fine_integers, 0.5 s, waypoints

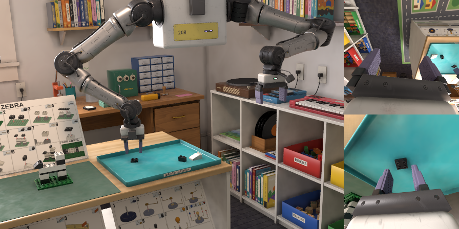R 176 -330 837, 0 0 -100, 27 96 0, 46. L 393 191 1039, 0 0 -100, 0 -100 0, 94. Base. Camera 1779 -664 1379, -93 29 -24, 31 95 -4
17583,-32998,83667,4288,31120,-28,4642,39290,19147,103938,31414,-1,-2,9400,0,0,0

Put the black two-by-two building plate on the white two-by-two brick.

17473,-33024,79824,4406,31102,-20,4643,39284,19174,103941,31415,-8,-5,9400,-3,-2,0
